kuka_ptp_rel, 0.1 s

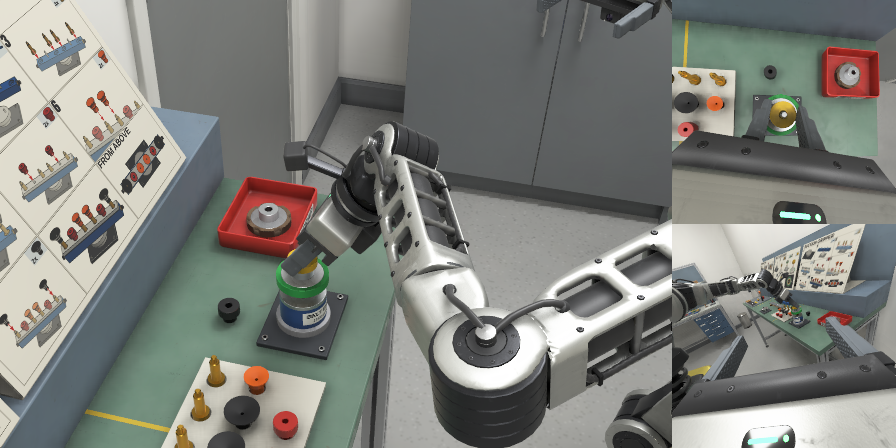R joints 10 36 14 117 -62 79 -46, 377 -181 261, 18 98 -7, 98 -18 -6, 110. L joints 69 66 -75 116 51 -74 -116, 497 302 117, 54 10 -83, 18 -98 0, 35. Torso joints 432. Base. Camera 34 909 807, 43 -63 -65, -82 -57 1

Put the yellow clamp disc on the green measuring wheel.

R: PTP_REL {A1 -0.06, A2 0.00, A3 0.08, A4 0.05, A5 0.04, A6 0.01, A7 0.00}
L: PTP_REL {A1 0.01, A2 0.03, A3 0.01, A4 0.09, A5 -0.02, A6 -0.04, A7 0.05}
L: GRIP(53.7)
